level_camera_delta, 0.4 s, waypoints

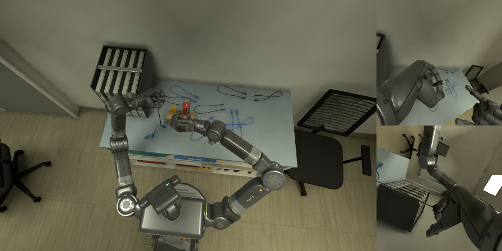R -49 895 391, -43 37 83, -89 0 -46, 72, tips 15 -12 123, 16 106 124, 6 44 74, -10 40 66, -22 39 60. L -110 889 461, 86 48 -19, -18 -7 -98, 0, tips 17 -35 106, 20 -55 108, 7 -45 63, -10 -43 56, -22 -42 51. Base. Camera 1354, 1 93 36, 100 -1 0

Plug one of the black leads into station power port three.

R500500500500500500499t500500500i500500500m500500500r499500500l500500500 L500432501501500500501t501489494i501511493m500500500r500500500l500500500 B500500500
